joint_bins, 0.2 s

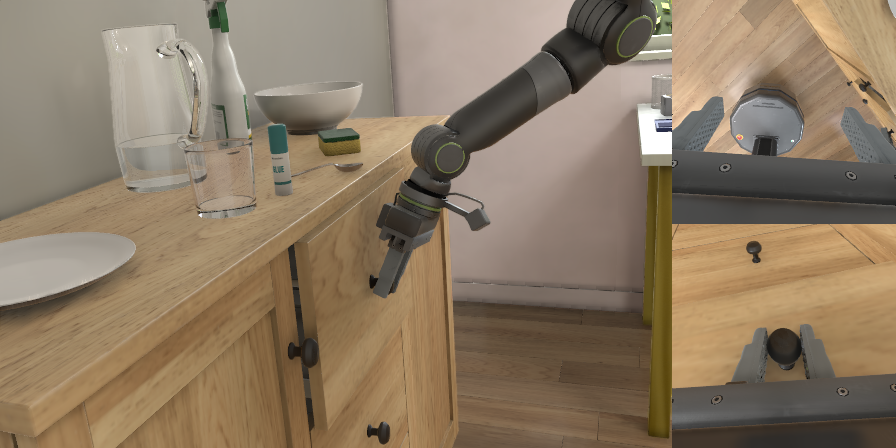R joints -15 26 76 24 -38 38, 338 -477 87, 40 -13 -91, 68 71 20, 29. L joints 66 -19 54 -1 -116 30, 611 -67 497, 0 0 -100, 0 -100 0, 110. Torso joints 858. Camera 725 379 462, -33 -90 -28, -92 37 -9

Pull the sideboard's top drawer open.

113 118 145 113 128 136 0 128 128 127 128 128 128 255 128
